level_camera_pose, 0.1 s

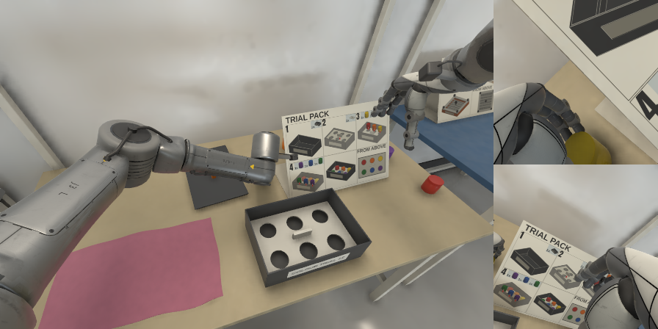R 315 286 416, 0 100 0, -2 0 100, 104, tips 9 -10 133, 25 112 135, 7 113 135, -11 113 131. L 65 607 595, 0 100 0, 2 0 -100, 39, tips 14 -22 134, 26 -77 135, 6 -78 135, -11 -43 66. Base. Head -1 44. Camera 666, 0 69 72, 100 0 0
R579572354500600500498500600104t500500500i500500500m500500500r500500500 L516652399500600500502500400039t500500500i500500500m500500500r500500500 B500500500 E500500

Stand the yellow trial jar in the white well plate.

L516652399500600500502500400024t503467489i498519495m500519494r500500497
